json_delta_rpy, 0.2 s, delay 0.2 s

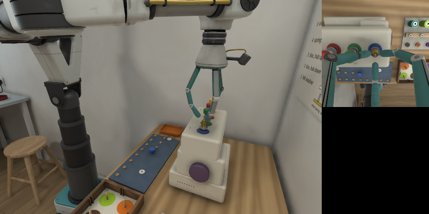R 644 -176 288, -1 0 -100, -66 -75 0, 23, tips 0 -18 200, 16 9 199, -16 9 199. Base. Camera 615 -671 500, -20 91 -36, 98 22 1

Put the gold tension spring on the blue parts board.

{"arm": {"position": {"x": -0.2, "y": 0.0, "z": -3.4}}}
